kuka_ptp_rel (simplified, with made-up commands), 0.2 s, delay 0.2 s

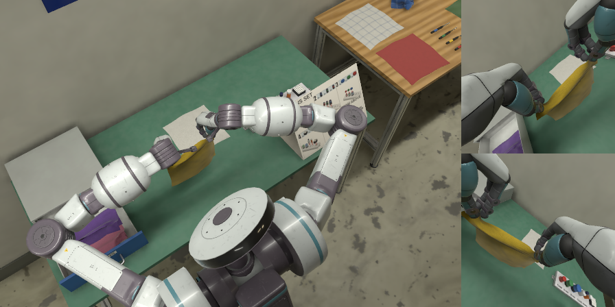R joints 104 66 -66 130 66 -83 55, 617 -232 342, 0 -1 -100, 99 13 0, 0, tips 23 62 150, 30 80 153, 6 55 152. L joints 116 32 -81 123 61 -91 78, 621 -48 342, 0 1 -100, -98 19 0, 0, tips 20 -47 154, 30 -63 155, 6 -59 154. Torso joints 473. Base. Camera -260 201 1742, 46 -27 -85, -57 -82 -5

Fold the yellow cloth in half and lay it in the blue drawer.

; hold
